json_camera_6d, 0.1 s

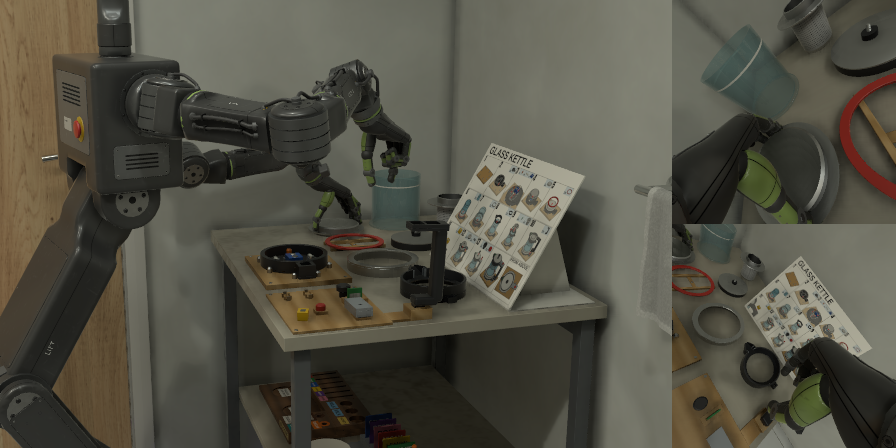R 89 -90 1895, -1 97 24, 73 -16 67, 23, tips 15 20 124, 15 73 125, 6 44 74, -10 40 66, -22 39 59. L 5 0 2529, 2 96 27, -86 15 -49, 96, tips 16 19 119, 21 -109 123, 4 -109 124, -13 -106 121, -28 -102 104. Base. Camera 623, 0 -97 -24
{"right": {"position": [0.089, -0.090, 1.895], "rotation": [-0.686, -0.183, 0.704, 0.727, -0.157, 0.668], "gripper": 0.023, "thumb": [0.015, 0.020, 0.124], "index": [0.015, 0.073, 0.125], "middle": [0.006, 0.044, 0.074], "ring": [-0.010, 0.040, 0.066], "little": [-0.022, 0.039, 0.059]}, "left": {"position": [0.005, 0.000, 2.529], "rotation": [0.511, 0.222, -0.831, -0.859, 0.152, -0.488], "gripper": 0.096, "thumb": [0.016, 0.019, 0.119], "index": [0.021, -0.109, 0.123], "middle": [0.004, -0.109, 0.124], "ring": [-0.013, -0.106, 0.121], "little": [-0.028, -0.102, 0.104]}, "base": [0.000, 0.000, 0.000]}

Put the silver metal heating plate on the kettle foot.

{"right": {"position": [0.088, -0.091, 1.895], "rotation": [-0.686, -0.183, 0.704, 0.727, -0.159, 0.668], "gripper": 0.023, "thumb": [0.015, 0.020, 0.124], "index": [0.015, 0.073, 0.125], "middle": [0.006, 0.043, 0.074], "ring": [-0.010, 0.040, 0.066], "little": [-0.021, 0.039, 0.058]}, "left": {"position": [-0.026, 0.005, 2.515], "rotation": [0.526, 0.225, -0.820, -0.851, 0.147, -0.505], "gripper": 0.096, "thumb": [0.014, 0.013, 0.121], "index": [0.021, -0.101, 0.126], "middle": [0.004, -0.105, 0.124], "ring": [-0.012, -0.104, 0.122], "little": [-0.028, -0.102, 0.104]}, "base": [0.000, 0.000, 0.000]}
